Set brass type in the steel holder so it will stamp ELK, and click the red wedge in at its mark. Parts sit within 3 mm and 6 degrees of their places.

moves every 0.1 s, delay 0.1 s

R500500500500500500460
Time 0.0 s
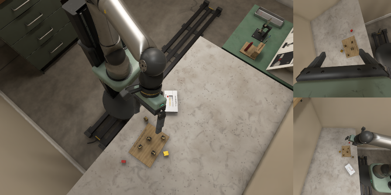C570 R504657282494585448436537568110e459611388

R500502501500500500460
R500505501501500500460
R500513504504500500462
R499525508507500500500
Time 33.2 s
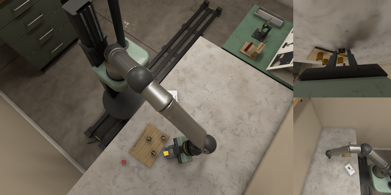C570 R529729258441580489519500402032e498648318

hold
hold
R500500500500500500468
hold
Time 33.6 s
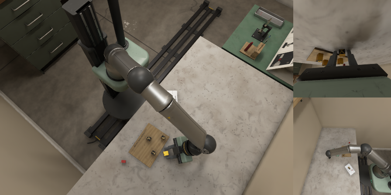C570 R529730258441580489519500402032e499649318

hold
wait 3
R500498500
R500495500500500499500
R500489499501503494500
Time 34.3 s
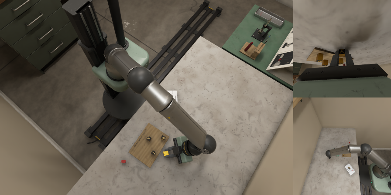C570 R529730258441580489519500402019e499648318

R500486499502506488500
R501487499502510480500
R502492499502514473500
R502495498501516467500e453480502
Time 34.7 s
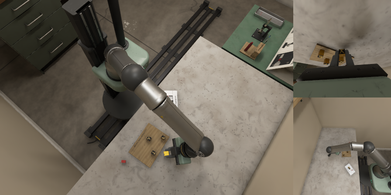C570 R529725258456589495510499400019e492644319

R502497498499517464500e447478506
R502498498496517464500
R503499498494518464500
R502499498492518464500
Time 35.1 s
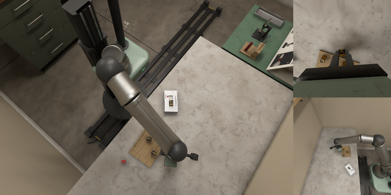C570 R530724257505600498484499401019e471634322

R502500498490517465500
R502500499487517467500e449497510
R501501499486517470500
R500503499487514476500
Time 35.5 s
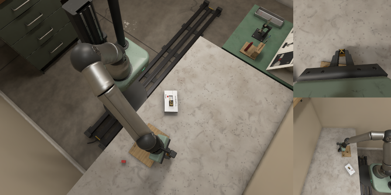C570 R531724256551583476458500409019e450629329

R500506499490510482500
R500508500494505489500
R500509500497502495500
R501507501
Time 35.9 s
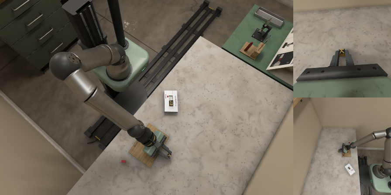C570 R531726256566561456444500417019e433637324

R500504501
R500503500
R500503500
hold
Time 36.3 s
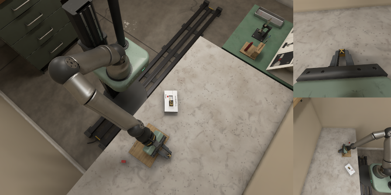C570 R531728256566560455444500417019e432639323

hold
hold
R500500500500500500514
R500500500500500500513
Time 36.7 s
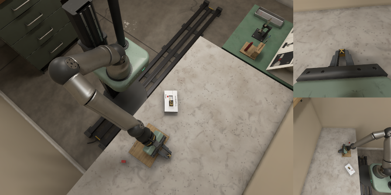C570 R531729256566560455444500417021e432639322

hold
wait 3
R501499499
R501498499
R503496498
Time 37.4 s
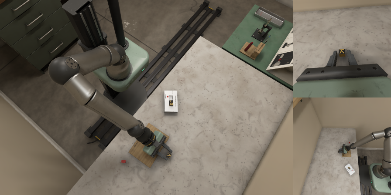C570 R531728256566560455444500417032e432639322

R504495498
R503497498
R502498499499500499500
R501498499
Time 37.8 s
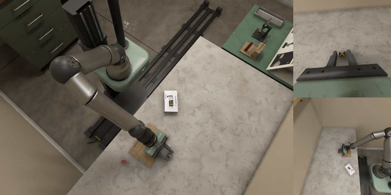C570 R532727255566560455444500417032e433638323

hold
R500500500
R500501500500500500468
hold
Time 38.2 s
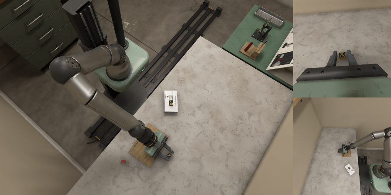C570 R533726255567559455444500417032e433639323

R500500500
hold
hold
hold
hold
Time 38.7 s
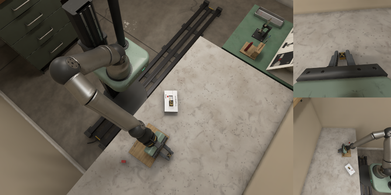C570 R533726255567559455444500417019e433639322

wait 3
R500497500
R500493502
R502485508500504501500
R504478516499508501500
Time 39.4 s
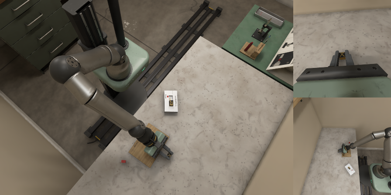C570 R533725255567559455444500417019e433638323

R507476529499512501500
R507479539499517501500
R508487546498520502500
R507495549498522503500
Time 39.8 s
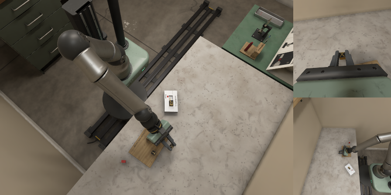C570 R535716267557559443430498429019e447622342

R505498549498522502500
R503498550498521502500
R501500553499521503500
R502501557500522503500
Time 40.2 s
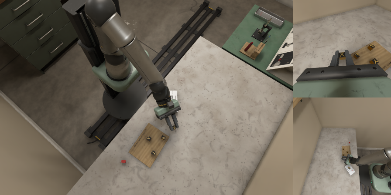C570 R538714289533558426411494455019e467613366

R500502559500523503500
R499502559501522503500
R498502552501518503500
R498503540500514503500
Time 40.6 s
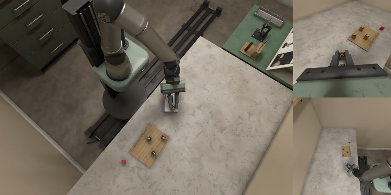C570 R537714314505559419401491487019e473613369

R500505525500509502500
R501506511501505501500
R500505503
R501503501
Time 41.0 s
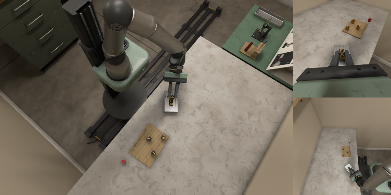C570 R537715326491559420401488502019e480615362

R501502501
R500501500
hold
hold
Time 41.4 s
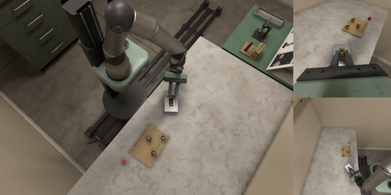C570 R537716326491559420401488502019e481616361

R500503500500499500500
R500507501e504503491
R500508501500499500500e506505489
R500507500
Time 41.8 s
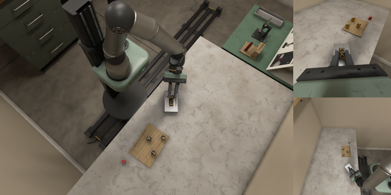C570 R537718327492559420401488501019e482616359

R500506500
R501504500
R501502500
R501502500
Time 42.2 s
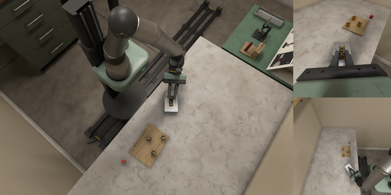C570 R537720327492559420401488501019e484618356

R501502499500500498500
R500503499500500496500
R499504498500500494500
R499504497500500493500
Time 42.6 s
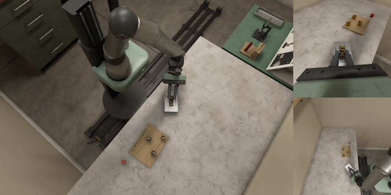C570 R537721326494559420400491501019e484618356

R499503498500500494500
R499503498500500496500
hold
R500502498499500499500
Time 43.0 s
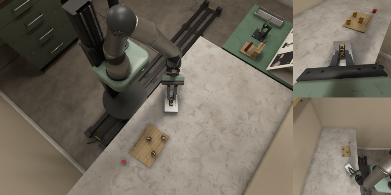C570 R536723326499560420400499501019e483617357

hold
hold
R500502498500500500515
R500502498500500500513
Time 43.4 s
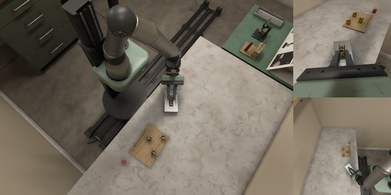C570 R536723326499559419400500501019e483617357

hold
hold
hold
hold
R500498500
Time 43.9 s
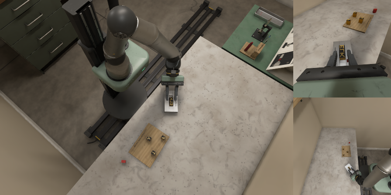C570 R536724325499559419400500501032e483618357

R500495500
R499491500
R499488498
R495490490
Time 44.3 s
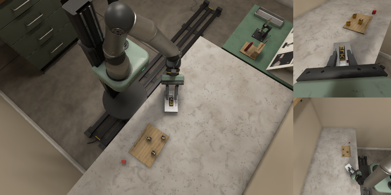C570 R536721325499559419400500501032e481616360

R491494480
R484497466501501500500
R477499455500502500500
R472499449500502500500
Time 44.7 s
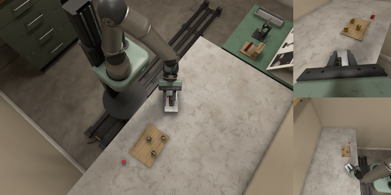C570 R531718314498560420400500502032e475614366

R470500448e487499498
R468500449500501500500
R467500450500502500500
R466500452500502500500
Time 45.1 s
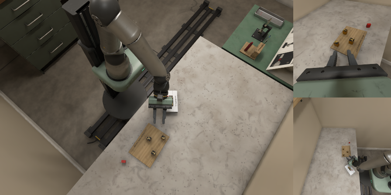C570 R517718291496560420400500505032e470613365

R465500454500502500500
R464500456
R464500458499502500500
R462500460500502500500e485504484
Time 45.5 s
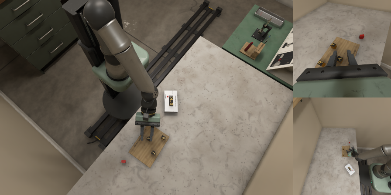C570 R502718270494560420400500507032e465614360

R462499462500502500500
R461500466
R464501469500501500500
R469502476500502500500
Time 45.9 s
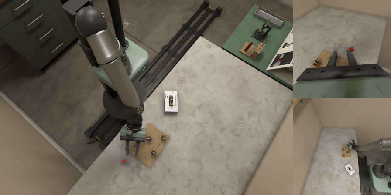C570 R485718254492560421400500510032e459616354

R477503483
R487504491
R495505496
R500504499
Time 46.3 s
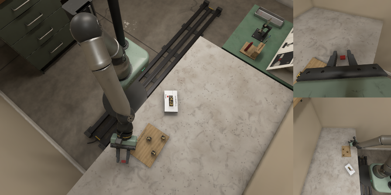C570 R476720248491560421401500511032e455617349

R500503500
hold
hold
hold
R501503501
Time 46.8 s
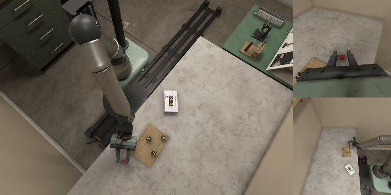C570 R476721248491560421401500511032e454618348

R501507501500499499500
R500511501
R500512501
R501510500
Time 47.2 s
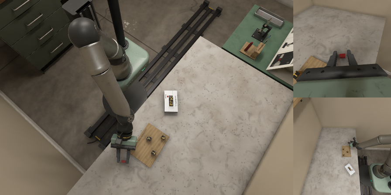C570 R476724248492560421401500511032e453619346

R500506500
hold
R500501500
R500501500500500501468
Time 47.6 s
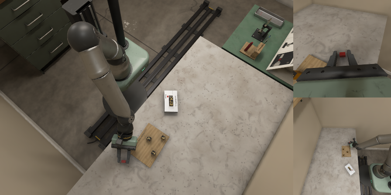C570 R476727248492560421401500511032e453620343

hold
hold
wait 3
R500497500
R501493501
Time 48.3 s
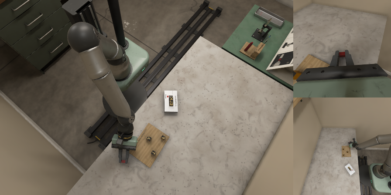C570 R476727248491560421401500511019e453620343

R507485504
R516478508500499500500
R527475515
R535478522500499500500
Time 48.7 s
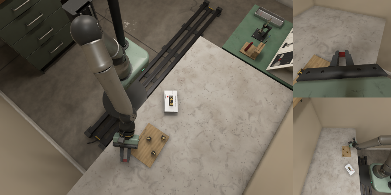C570 R480721250492560420401500510019e456617349

R540486528500499500500
R541494532500498500500
R541499536
R539500540500498500500
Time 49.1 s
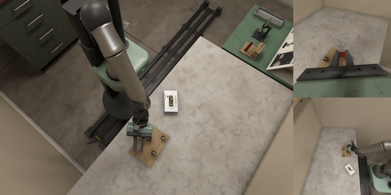C570 R497714262494560420400500508019e463614359

R537500543e507497514
R535500545501499500500
R533501549501499500500
R533500553500498500500
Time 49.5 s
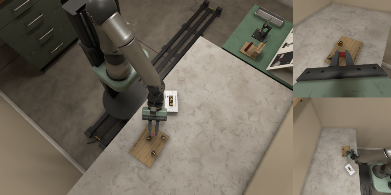C570 R513714281495560420400500506019e467613366

R531500556500498500500
R529500559
R527501562501499500500
R524501560501498500500
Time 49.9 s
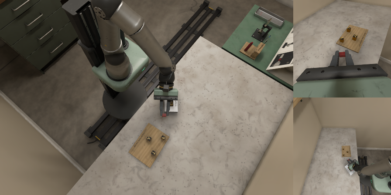C570 R527714306497560420400500503019e471612373

R519502551e509502492
R513503538500499500500
R508505521
R504505509
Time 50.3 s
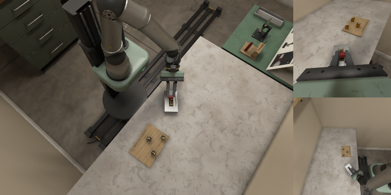C570 R535714328499560420400500501019e475613372

R502504502
R500503501
hold
R500500499
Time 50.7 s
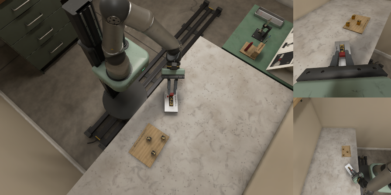C570 R536716331499560420400500501019e477614368

hold
hold
R500503500
R501507500
R501508500
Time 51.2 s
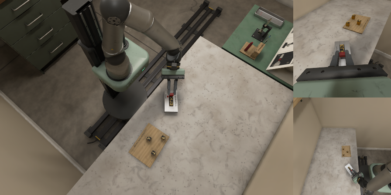C570 R536717331499560420400500501019e478614367

R500508500
R500508499
R500507499
R500507500
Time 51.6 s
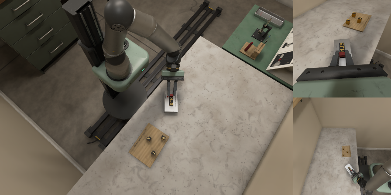C570 R536720331499560420400500501019e481616362

R500507500
R500506500
R500506500
R500505500
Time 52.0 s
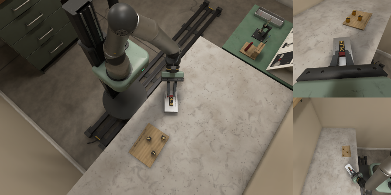C570 R536723331499560420400500501019e484617359

hold
R500505499
hold
hold
R500503499
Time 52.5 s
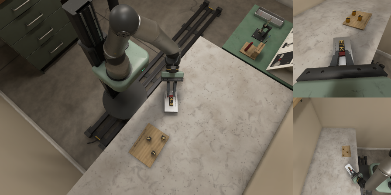C570 R536723331499559419400500501019e485618358

R500501499
R500500499
hold
R500499500
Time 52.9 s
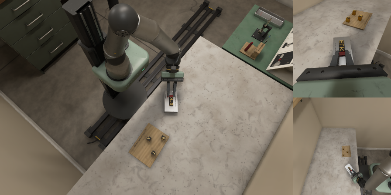C570 R536723331499560420400499501019e484617359

hold
hold
R500499500500500499515
hold
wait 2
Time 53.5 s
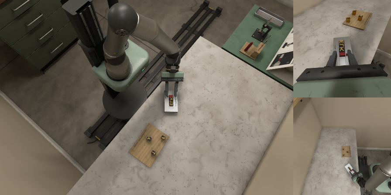C570 R536723331500560420400500501034e484617359

R500499500
R500496500
R500489500
R500480500e481491522
R496473502
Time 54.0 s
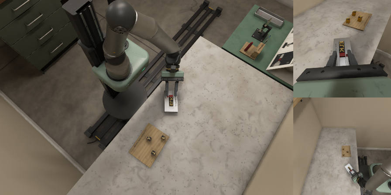C570 R536721331500560420400500501034e481616362

R492469505
R489468508500501501500
R488470509
R491477507500500500500
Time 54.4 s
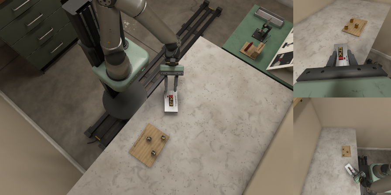C570 R533708333499560420400500501034e468611389

R494486505
R497494501
hold
hold
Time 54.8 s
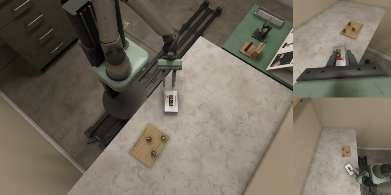C570 R530701335499560420400500501034e461613406

hold
hold
hold
hold
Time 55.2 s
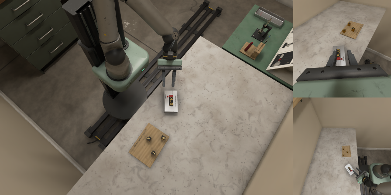C570 R530701335499560420400500501034e461613406

hold
hold
hold
hold
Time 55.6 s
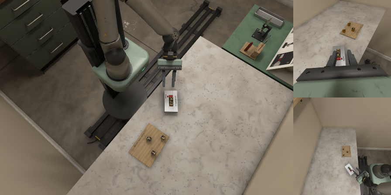C570 R530701335499560420400500501034e461613406

hold
